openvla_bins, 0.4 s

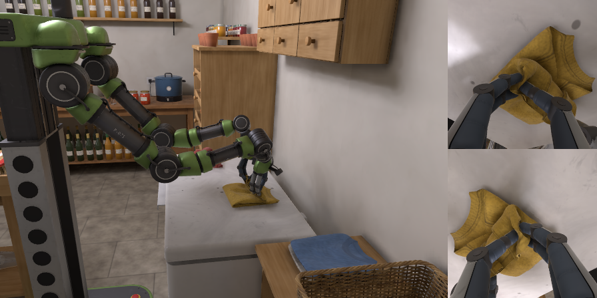R 134 167 1284, -15 93 34, -57 20 -80, 0, tips 0 -12 145, 12 3 148, -12 6 147. L 107 127 1398, -13 96 24, 82 24 -52, 0, tips 0 3 144, 12 -8 148, -12 -12 142. Base. Camera 1484, 1 -95 -32

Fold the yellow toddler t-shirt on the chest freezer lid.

134 133 131 125 126 133 0 128 128 128 128 128 128 128 128 128 134 134 132 127 126 135 0 128 128 128 128 128 128 128 128 128 128 128 128
